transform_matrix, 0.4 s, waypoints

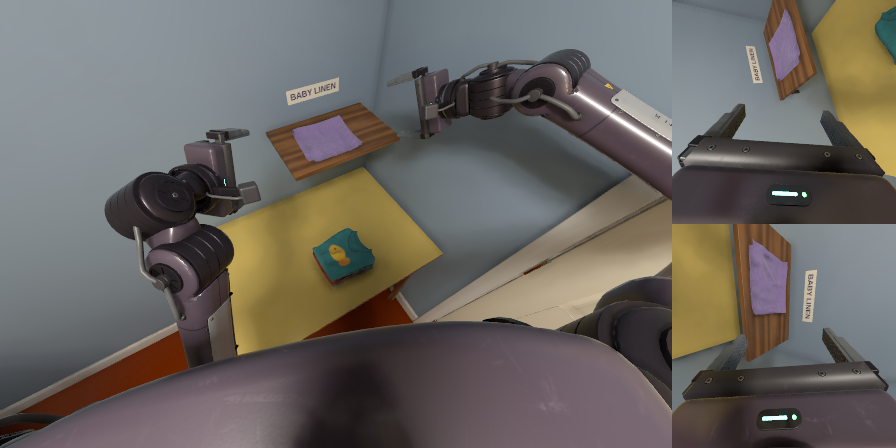R 626 -265 537, 74 44 -50, 43 26 86, 110. L 492 100 536, 83 -31 -47, -44 17 -88, 110. Base. Camera 122 -16 841, 54 -10 -83, -18 -98 0
right matrix: -0.515 0.430 0.742 0.626 0.857 0.261 0.444 -0.265 -0.003 0.864 -0.503 0.537; gripper: 0.110
left matrix: -0.355 -0.436 0.827 0.492 -0.935 0.170 -0.312 0.100 -0.004 -0.884 -0.468 0.536; gripper: 0.110
base: 0.000 0.000 0.000

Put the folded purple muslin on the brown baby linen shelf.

right matrix: -0.515 0.431 0.741 0.628 0.857 0.262 0.444 -0.264 -0.002 0.864 -0.504 0.536
left matrix: -0.354 -0.437 0.827 0.494 -0.935 0.168 -0.311 0.101 -0.003 -0.884 -0.468 0.535
